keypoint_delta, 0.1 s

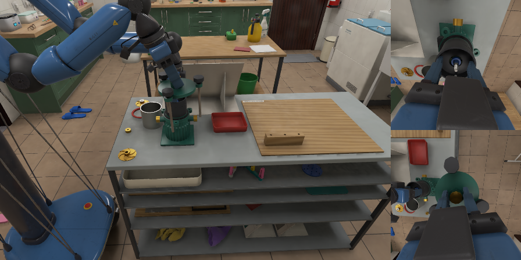R -58 296 646, 38 92 10, 24 0 -97, 36. L -88 479 878, 0 100 0, -10 0 -99, 61. Base. Camera 682, -1 59 80, 100 1 0

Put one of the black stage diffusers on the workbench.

R499498500509500466492499534 L499486500500501495501501504 B500500500
